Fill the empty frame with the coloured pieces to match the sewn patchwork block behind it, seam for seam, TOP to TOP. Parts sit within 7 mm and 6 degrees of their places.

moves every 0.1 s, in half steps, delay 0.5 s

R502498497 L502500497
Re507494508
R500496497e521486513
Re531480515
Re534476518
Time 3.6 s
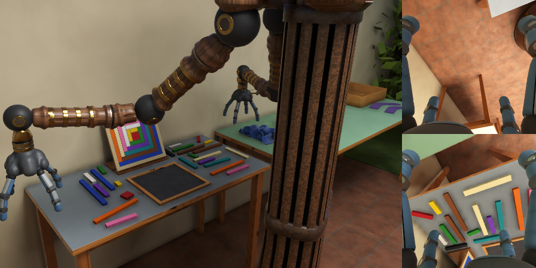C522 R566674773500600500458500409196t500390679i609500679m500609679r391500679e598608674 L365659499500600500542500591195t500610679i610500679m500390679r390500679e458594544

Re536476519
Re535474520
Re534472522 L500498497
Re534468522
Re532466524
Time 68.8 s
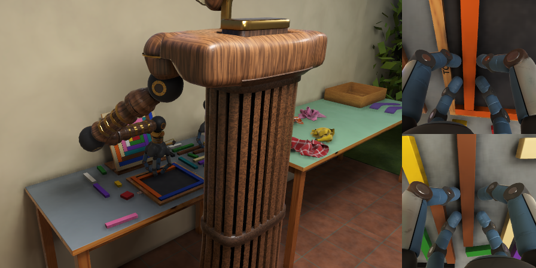C522 R516726769500600500491500400048t500466678i533500678m500534679r466500679e594592738 L443723678491599509599509493042t500531678i531499678m500469678r469501678e390641587

Rt500504500i496500500m500496500r505500500 L493498505
Rt500501500i498500499m500497499r502500499
Rt500503499i495500498m500495498r505500498 Lr500499499
Lt500499500
Rt500503499i495499499m500494498r505501498
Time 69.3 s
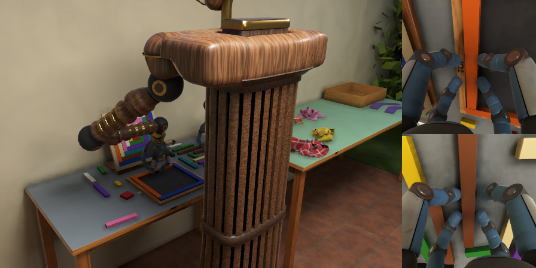C522 R516726769500600500491500400042t500469679i531500679m500530679r468500679e594592738 L439722683484597518598517494045t500533679i532499678m500468679r467501679e389640587

Rt500503499m499495498 Lr501498500
R500494497i497499499 L501496496e496494504
R500486497 L504490493499500499500
R500472497 L505480491493500493500i501500501m500499500
R500458497 L505464491487500488500r499500500
R495452482500506500500i497498499m497496499 L500464470487500488500t500501500r499501500
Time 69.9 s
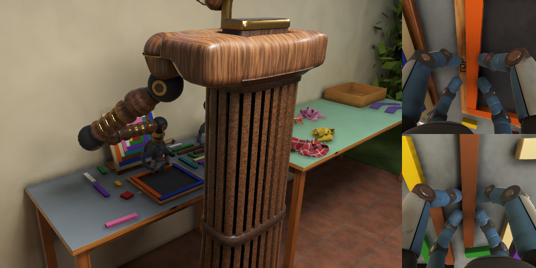C522 R516726769500600500491500400036t500471678i527501678m501527678r472499678e594593738 L438722684484597518598517494046t500533679i532499678m500468679r466501679e389640587

R483456453500518500500e500472503 L492480434491502492500e476490457
R472466429500528500500e493482505 L482496403496502496500i501501500e470494425
R464480414500532500500e489500503 L477498391497502497500e471494410
R464492411500536500500e485514502 L478500387e473492407
R467500414500536500500i497497498m497496498r504503498e482522502 L481500386496502499500e475486405
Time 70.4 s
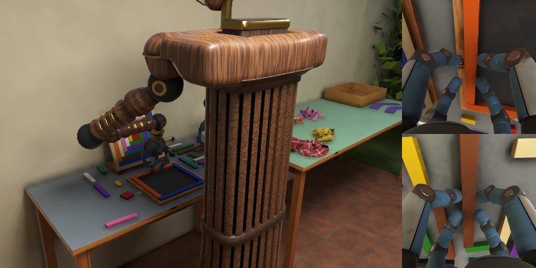C522 R516721769500600500491500400035t500472678i527501678m501526678r472499678e595589738 L439717682488598513599513494046t500533679i533499679m500467679r467499679e388638588

R468504418497536500500e482528502 L481500386494502498500e477482405
R468502421497536500500e480530501 L479500388494502498500e480476402
R470500422500538500500e480534501 L479502388494502498500e484470400
R470500422500536500500e480538498 L478500387494502498500e486462399
R471502424500536500500e477540499 L479500385496502496500e490458397
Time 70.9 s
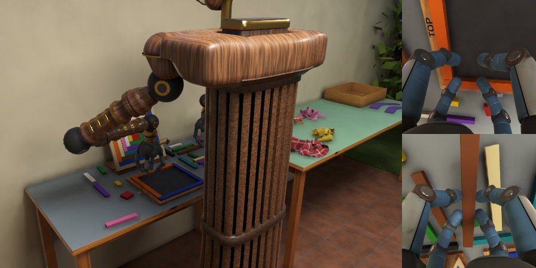C522 R509714751500600501466501406035t500472678i527501678m501526679r472499678e595586738 L435715658493599509599508491047t500534679i534500679m500467679r466500679e380635567

R472502427500536500500e476542497 L478500387496504496500e494452398
R470502428500536500500e474546496 L479500388494504498500e498448400
R470502428497536500500e474548493 L479500388494502498500e506444401
R472502427497536500500e473550492 L479500388496502496500e511438400
R473502425500536500500t500503498i498496499m496497498e471552490 L479500388496502496500e515432401
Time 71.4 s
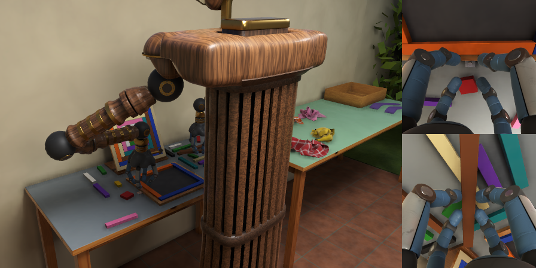C522 R501715730500600500436500423035t500471678i527500678m501526678r472499678e591594738 L430715628495600506599506489047t500534679i534500679m500467679r466500679e375628539

R471502424500536500500e468556488 L481500389e521428407
R471502424500536500500e464558484 L481498389496502499500
R470502422500536500500e461560481 L483498405
R468502418500536500500e458562478 L487498430497502497500
R467502414500536500500e452566473 L493500456
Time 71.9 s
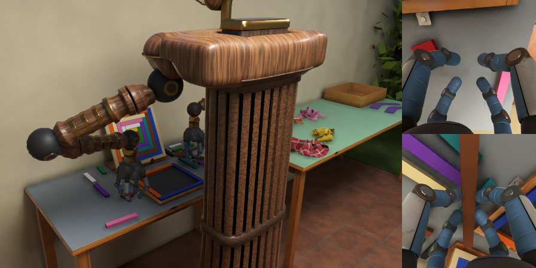C522 R492716710500600499414500449035t500471678i527500678m501526678r472499678e585606737 L424715598498600503599503486047t500534679i534500679m500467679r466500679e376613509

R466504411500536500500e447568469 L498500482
R470504420501530501500e452560470
R478502438501522501500e462546474
R486498461499514501500e475526483 L503498500
R496498483e490510494
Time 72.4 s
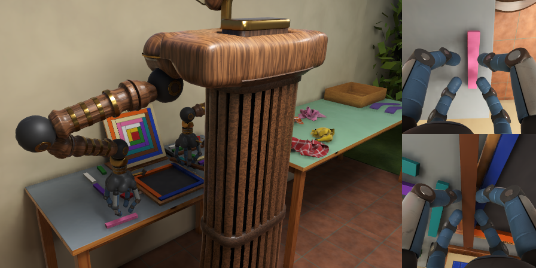C522 R484717689500600500402500481035t500471678i527500678m500526678r472499678e575622732 L419715571500600501599500484047t500534679i534500679m500467679r466500679e383595487

Re499502499
hold
hold
hold
hold
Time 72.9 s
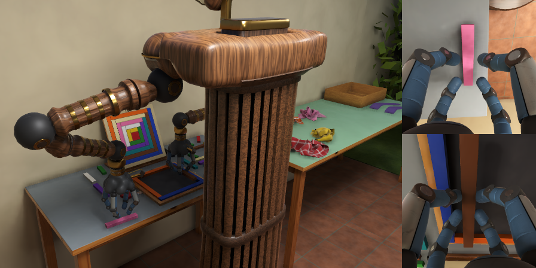C522 R476718670500600500400500506035t500471678i527500678m500526678r472499678e564636725 L418715569500600500599500484047t500534679i534500679m500467679r466500679e384593485

hold
L504498501
hold
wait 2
R499506501497500495500
R497512503492500491500
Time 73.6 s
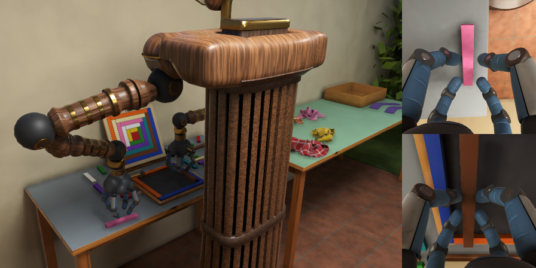C522 R476718670500600500400500507035t500471678i527500678m500526678r472499678e564636725 L419715569500600500599500484047t500534679i534500679m500467679r466500679e384593485

R499518501494500492500
R500522500496500496500
R500516503497500497500
R498508506t500502499i498498499m497497499r503503499
R499506504503500503500t500501500i499499500m499499500r501501500
R500508500507500507500t500499500i501500500m500501500r499500500
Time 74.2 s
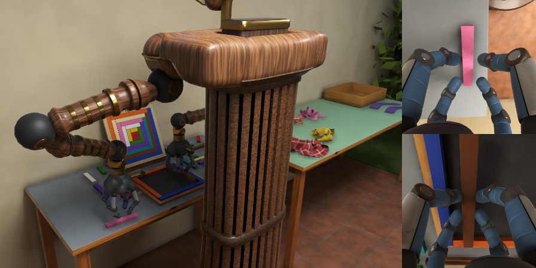C522 R476719670503600497400504506035t500471678i527500678m500526678r472499678e563637724 L419715569500600500599500484047t500534679i534500679m500467679r466500679e384593485

R503510500509500508500t500499500i501500500m500502500
R504510498508500509500t500498500i502500500m499502500r498501500
R504506498m499502500r498501500
R504498498503500500500
R503490497509500490500t500499500 L501500501
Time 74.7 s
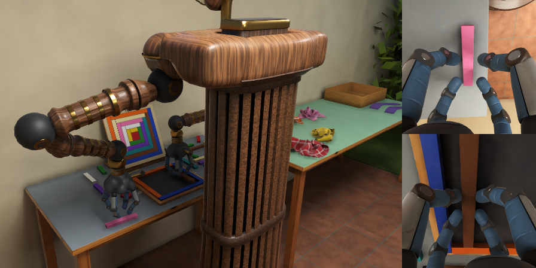C522 R475723671506600495400506506036t500471678i527500678m501526678r472499678e562638724 L419715569500600500599500484047t500534679i534500679m500467679r466500679e384593485

R500484497517500481500t500500499
R501484499521500476500t500499500i502500500m500502500
R509490505520500478500m500503500r499500500 L501498499
R522494517513500485500t500499501i502500501
R534496528
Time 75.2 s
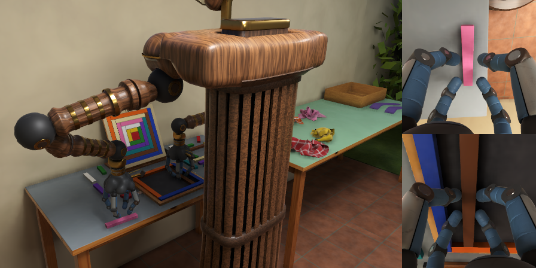C522 R475725671501600501400501506041t500469678i530500678m500529678r469499678e563639723 L419715569500600500599500484047t500534679i534500679m500467679r466500679e384593485

R534498525
R524500516
R510500506
Re496492504
Ri499497499m498499500
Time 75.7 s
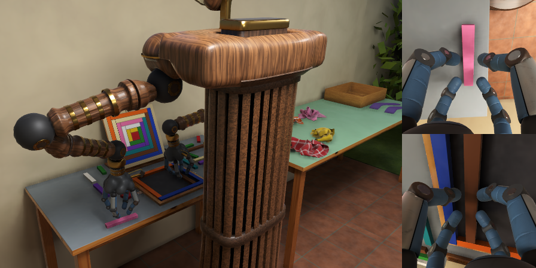C522 R477722673518597516402517508044t500468678i531500678m500532678r468500678e548638722 L418715569500600500599500484047t500534679i534500679m500467679r466500679e383594486

hold
R504500501
R501494499499500501500i498497499m497499500
R496486496496500504500t500499500r499500501
R496472496491500510500i498497499
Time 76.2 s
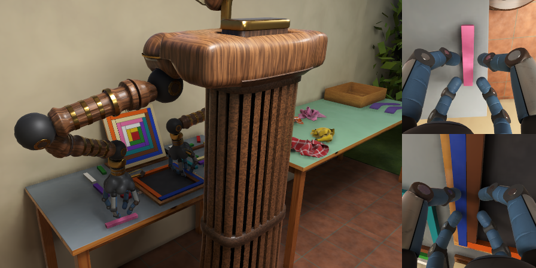C522 R482722676518597516402517508046t500468679i533502679m502533678r468500678e552636725 L419715569500600500599500484047t500534679i534500679m500467679r466500679e384593485

R499462501487502515500i500499500m501500500
R503472532491514513500i501501500m501501500r499500500
R508490563498526509500
R510498579500532506500
R510498579500536506500i501501501
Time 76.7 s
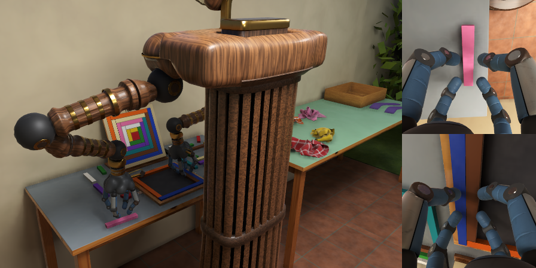C522 R481720676517597515402516508046t500467679i533499678m499533679r468500678e553635725 L419715569500600500599500484047t500534679i534500679m500467679r466500679e383594486

R509500575502536504500
R508500569502536504500
R508498566503536505500e534500495
R509498565503536505500
R508500563500536506500
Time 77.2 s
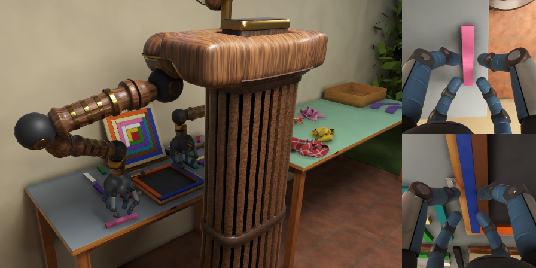C522 R481715687509599508403507523047t500467679i533499678m500533679r466500679e568633727 L419715569500600500599500484047t500534679i534500679m500467679r466500679e384593486

R506500562500534506500
R508498563502534504500
R509498562502536504500
R508500560502536504500
R508500560502536504500e508506494
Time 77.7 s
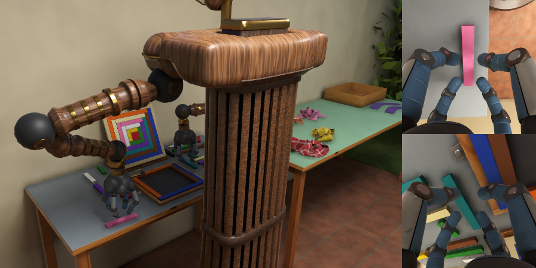C522 R483715706507600506417503555048t500467679i534500679m500534679r466500679e579634725 L419715569500600500599500484047t500534679i534500679m500467679r466500679e384593485

R509498562500536503500e508502497
R508498563499534504500
R508498563500534506500
R509498565502536504500
R510500567500536503500
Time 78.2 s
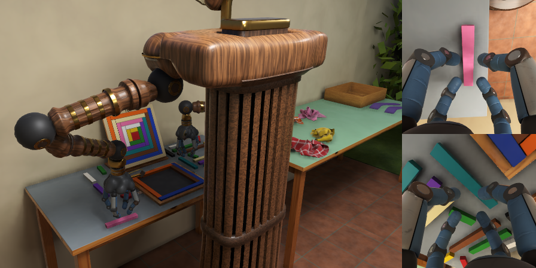C522 R484715723505600504440500580048t500467679i534500679m500534679r466500679e585637721 L419715569500600500599500484047t500534679i534500679m500467679r466500679e384593486

R507500570500536503500e489500503
R509498575500536503500e488496508
R510498576500534503500e486496506
R507498565500528503500e486496506
R506498548501520501500
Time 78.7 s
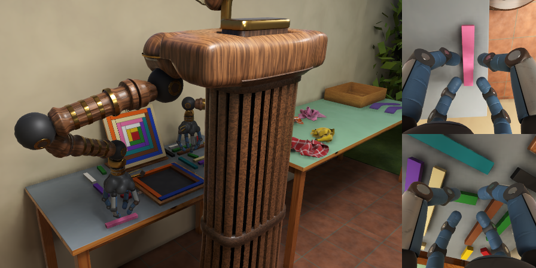C522 R486715741502600502470499595048t500467679i534500679m500534679r466500679e587638720 L419715569500600500599500484047t500534679i534500679m500467679r466500679e384593486

R504498525501510501500
hold
R501498499
hold
hold
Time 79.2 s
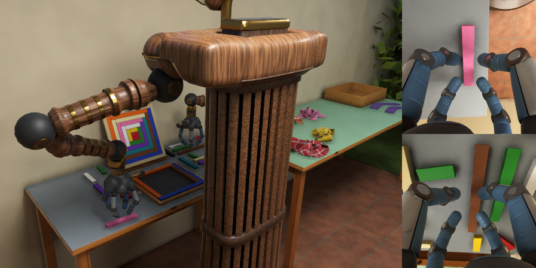C522 R488715760500600500501500600048t500467679i534500679m500534679r466500679e584638721 L419715569500600500599500484047t500534679i534500679m500467679r466500679e384593485

hold
R501524499
R500546500
R500546500
R501532499
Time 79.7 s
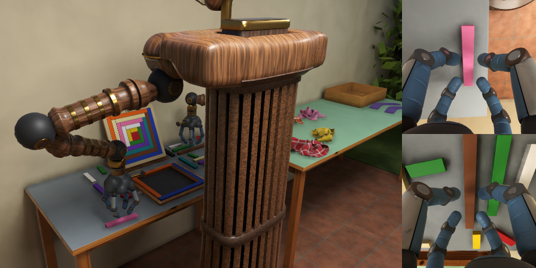C522 R488715764500600500506500600048t500467679i534500679m500534679r466500679e584638721 L419715569500600500599500484047t500534679i534500679m500467679r466500679e384593485

R505522494e497504497
R507514493t500502500i496500500m500498500r503500500
R507508495t500504500i494500500m500495500r505500500
R503504497t500504500
Rt500504500i496500500m500495500r504500500
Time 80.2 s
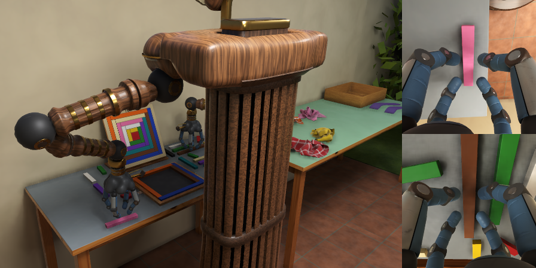C522 R488723764500600500506500600048t500467679i534500679m500534679r466500679e582640720 L419715569500600500599500484047t500534679i534500679m500467679r466500679e384593485

Rt500502499i495500498m500496498r505500498
Rt500503498i493500497m500495497r506500497
Rr505501497
R503498500i496499498m499497499r504501498
R503490500
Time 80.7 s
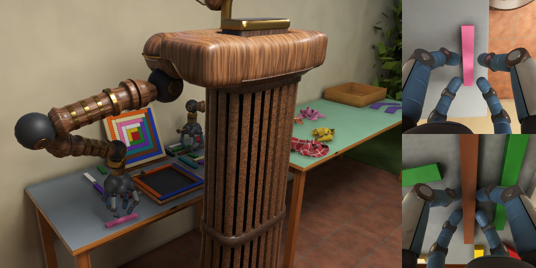C522 R489726763500600500506500600040t500470679i529500679m500530679r470500679e582642719 L419715569500600500599500484047t500534679i534500679m500467679r466500679e384593485

R501480499r503502499
R501466499i497498499
R501456496
R497454468
R493462435e511500497
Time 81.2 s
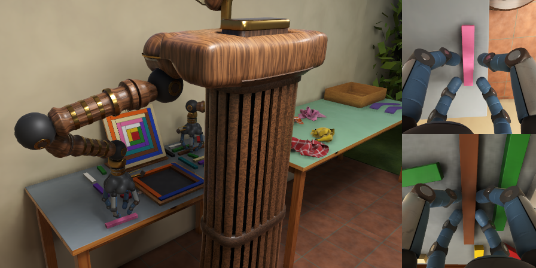C522 R489726763500600500506500600037t500472678i527501678m501528678r473499678e582642718 L419715569500600500599500484047t500534679i534500679m500467679r466500679e384593485

R489476407e511512488
R487490395e504524480
R485500388i496497499m498497499e500530476
R484502389e496530475
R485502390e491530474
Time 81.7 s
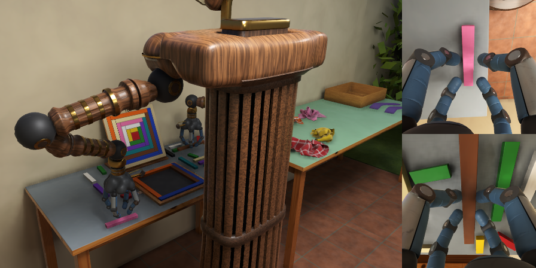C522 R488717758500600500506500600037t500472678i527501678m501528678r473499678e584640719 L419715569500600500599500484047t500534679i534500679m500467679r466500679e384593485

R485502390e489530474
R486502389e484530475
R486504389e482532476
R485502390e477532474
R485502390i496497498m497497499r503503499e473530473
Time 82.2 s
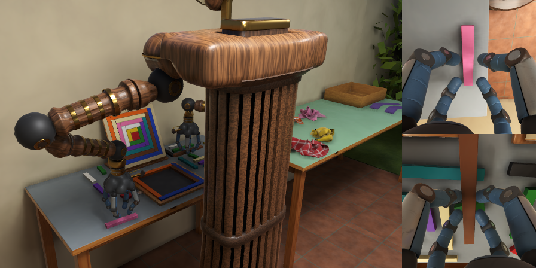C522 R484715729500600501506499600037t500472678i527501679m501528678r473499678e587646713 L419715569500600500599500484047t500534679i534500679m500467679r466500679e384593485

R486502389e471530472
R486502389e467530471
R485502390e463532470
R485502390e457518488
R486502389e451506501
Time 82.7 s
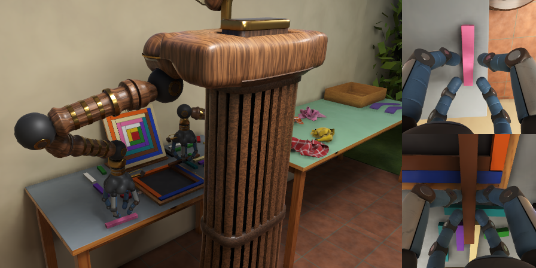C522 R479716699500600501506499600037t500472678i527501679m501528678r473499678e584655706 L419715569500600500599500484047t500534679i534500679m500467679r466500679e383594486

R487502392e447510493
R487502392e440508495
R488502396e440512489
R491502417499502501500e453514480
R494502441e465506488
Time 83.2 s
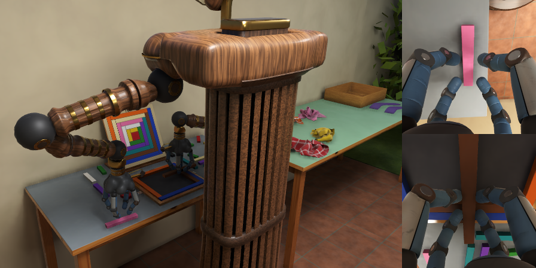C522 R475717669500600501506499600037t500472678i527501678m500528678r472499678e574662699 L419715569500600500599500484047t500534679i534500679m500467679r466500679e383594486

R498500472e479498500
hold
R503498500
R503498500
R503500500
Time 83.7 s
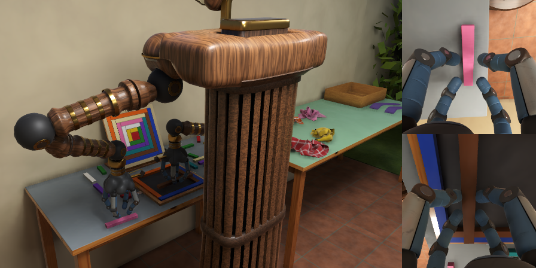C522 R471717643500600501507499600037t500472678i527501678m500528678r472499678e559665696 L418715569500600500599500484047t500534679i534500679m500467679r466500679e383594486

R503504503498500506500
R503510505495500512500
R504516504492502512500
R504520501493500507500
R504514504
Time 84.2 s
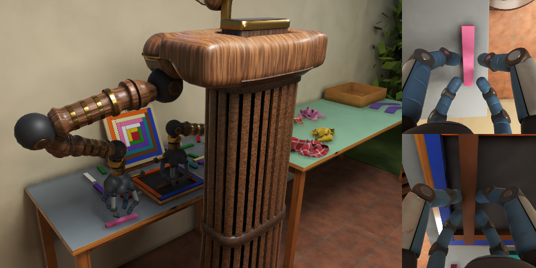C522 R471718641500600500507500600037t500472678i527501678m500528678r472499678e557665696 L419715569500600500599500484047t500534679i534500679m500467679r466500679e383594486

R507508507i498497499m498498499r503502499
R507506504503502497500t500501500i499499500m499499500r501501500
R504508501507500495500t500499500i501500500m500501500r499500500
R501510499508500491500t500499500i501500500m500502500r498500500
R500512497508500491500t500498500i501500500m499502500r497500500
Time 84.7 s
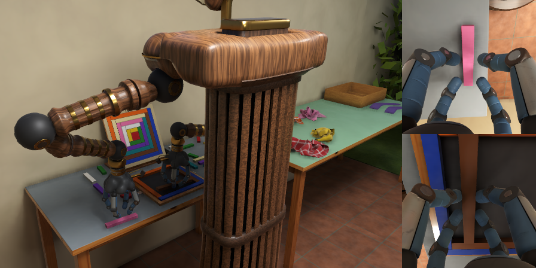C522 R471722641493600496507505600037t500472678i527501678m500528678r472499678e564664698 L419715569500600500599500484047t500534679i534500679m500467679r466500679e383594486

R500506497505500494500t500498500i502500500m499502500
R501498499501500496500
R500492503490500491500m500501500e489500498
R500488503478500483500i503500500m500502500r498501500e481492510
R503486500473500479500t500499500e472482523
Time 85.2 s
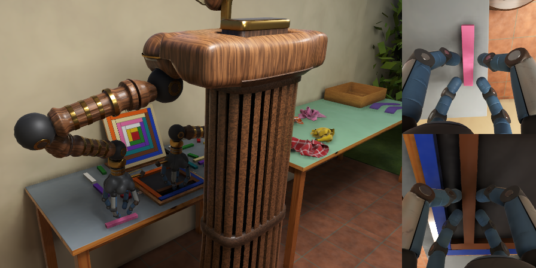C522 R471724642497600500507500600040t500470678i529501679m501529678r471499678e562664697 L419715569500600500599500484047t500534679i534500679m500467679r466500679e383594486

R508488494475500480500i502499500e470478527
R519494479484500485500t500499501e482478527
R529498467e497490513
R529498470m500501500e507500501
R520498480r499500500
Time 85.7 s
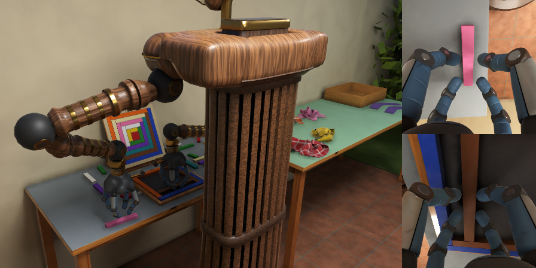C522 R471723642508599491508508599044t500468678i531501679m500531678r469499678e557664697 L419715569500600500599500484047t500534679i534500679m500467679r466500679e383594486

hold
R505500497
hold
Rm498498500
R504500498i498497499
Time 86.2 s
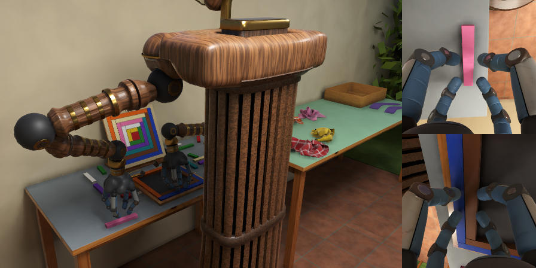C522 R477722636516597482509517598046t500467679i533500679m500533679r468500678e554661702 L419715569500600500599500484047t500534679i534500679m500467679r466500679e383594486

R500496503501500501500
R498488506504500504500i499497499m497498500
R498472506510500509500i499498499
R500460508515500513500t500499500i500501500m500501500
R515472537512500511500m501501500
R530490572505500507500i501501501e552464544
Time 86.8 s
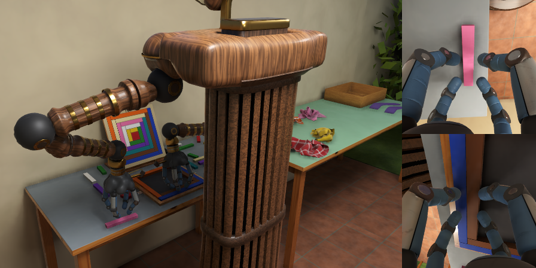C522 R477722635516597482509517598047t500467679i534501679m501534679r467500678e555661701 L419715569500600500599500484047t500534679i534500679m500467679r466500679e383594486

R538500596
R541500601500500503500
R540498600503502503500
R541498598503502503500e573452533
R540498600503500503500e574450528
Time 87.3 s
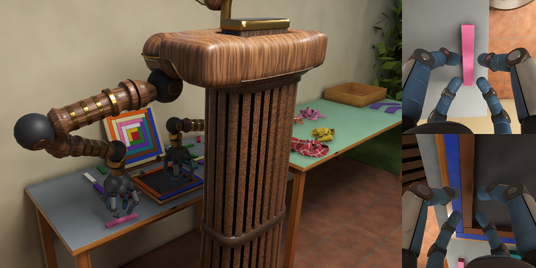C522 R478715642508599491508508599047t500466679i533500679m499533679r467500678e556658705 L418715569500600500599500484047t500534679i534500679m500467679r466500679e383594486

R539498601502500504500e574450523
R540500600502502504500
R543500600503502503500
R540498600503500503500
R540498600502500504500e558456506
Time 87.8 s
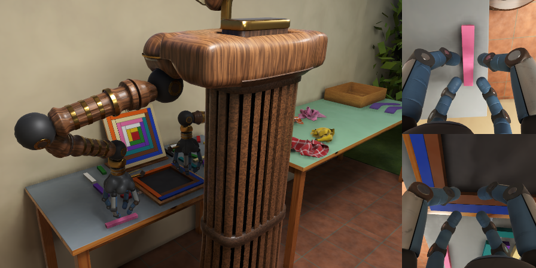C522 R488715669505600492508507599048t500466679i534500679m500533679r467500678e578646716 L419715569500600500599500484047t500534679i534500679m500467679r466500679e384593486

R540498600503500505500e554458503
R540498600504502504500e548462500
R540500600503502503500e541466499
R540500597502500504500e537470498
R540498597e534472498
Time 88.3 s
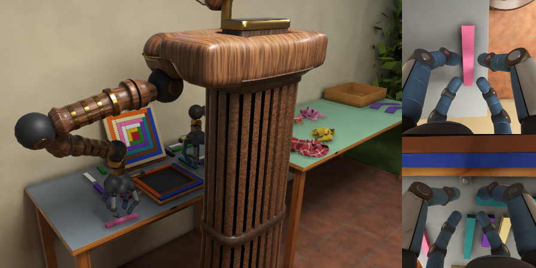C522 R498715696501600494508506599048t500466679i534500679m500533679r467500678e597634719 L419715569500600500599500484047t500534679i534500679m500467679r466500679e384593486

R538498593503500503500e527474500
R530498575503502503500e518480500
R520498550
R510498525
hold
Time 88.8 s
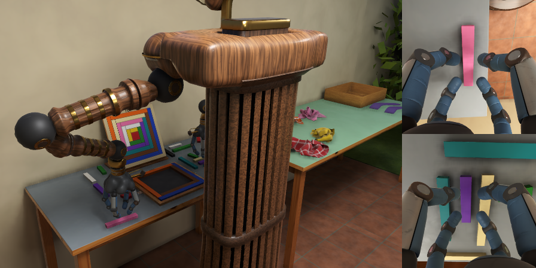C522 R509715724498600495509505600048t500466679i534500679m500533679r467500678e611624719 L419715569500600500599500484047t500534679i534500679m500467679r466500679e384593486

hold
hold
hold
hold
hold
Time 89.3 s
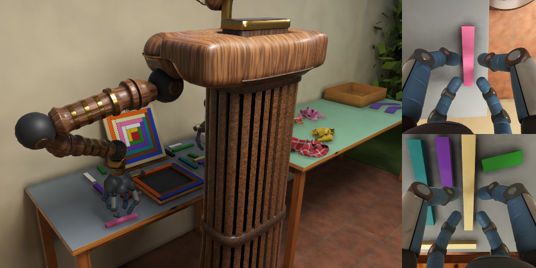C522 R514715739496600496509504599048t500466679i534500679m500533679r467500678e615619719 L419715569500600500599500484047t500534679i534500679m500467679r466500679e384593486

R500498497
hold
R500500497
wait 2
R501522499
R501544499
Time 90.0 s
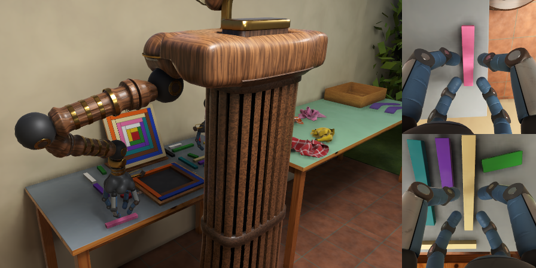C522 R514715738497600497509504599048t500466679i534500679m500533679r467500678e615619719 L419715569500600500599500484047t500534679i534500679m500467679r466500679e383593486

R501546499
R500534500501500501500
R496522504
R493514507t500503500i496500500m500497500r502500501e486502506
R496508504t500505500i494500500m500495500r504500501
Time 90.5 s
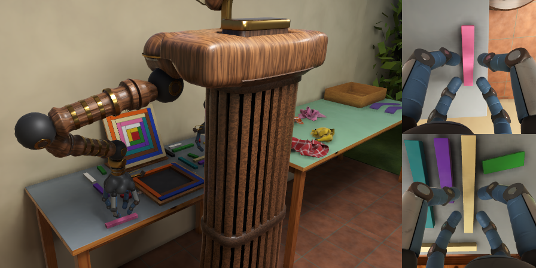C522 R514718738497600497509504599048t500466679i534500679m500533679r467500678e615620719 L419715569500600500599500484047t500534679i534500679m500467679r466500679e383593486

R499504501t500505500m500495500
Rt500502499i497500499m500498499r502501499
Rt500504498i493500497m500494497r507501497
Rt500504498
Rr505500498
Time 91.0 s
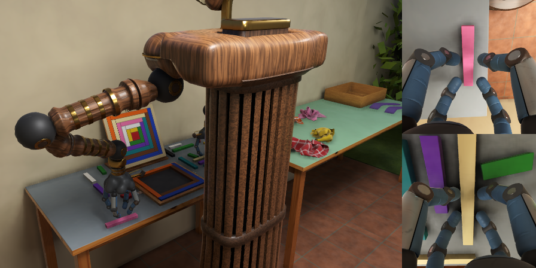C522 R513726740496600497509503600045t500468679i532500679m500532679r468500679e612625718 L419715569500600500599500484047t500534679i534500679m500467679r466500679e383593486

R501498499m499496499
R501490499i496498498
R501480499r503501499
R501466499i496497498r503502499
R500456494500498500500
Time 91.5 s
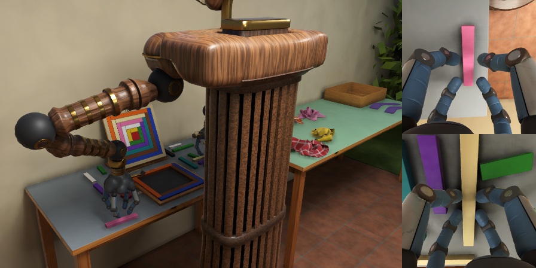C522 R513726740496600497509503600036t500472678i527501678m501527678r472499678e612625718 L419715569500600500599500484047t500534679i534500679m500467679r466500679e383593486

R483454474500488500500
R463460448500476500500e473482524
R446476428500468500500e455490530
R440490420501464499500e442500529
R440500417501462499500e436506526
